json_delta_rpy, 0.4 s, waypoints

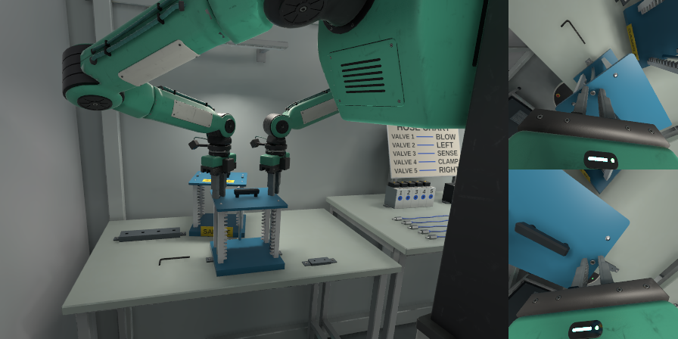R 507 46 224, 1 0 -100, 55 -83 1, 20. L 532 220 223, 0 0 -100, 55 -83 0, 20. Base. Camera -314 464 499, 90 -38 -22, -38 -92 3

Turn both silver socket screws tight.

{"right": {"position": {"x": 0.2, "y": 0.2, "z": 0.2}, "rotation": {"roll": 0.0, "pitch": 0.0, "yaw": -0.1}, "grip": 0.00}, "left": {"position": {"x": -0.8, "y": 0.8, "z": 1.1}, "rotation": {"roll": 0.0, "pitch": 0.0, "yaw": -0.2}, "grip": 0.00}, "base": {"forward": -0.2, "left": -0.6, "turn_left": 0.0}}
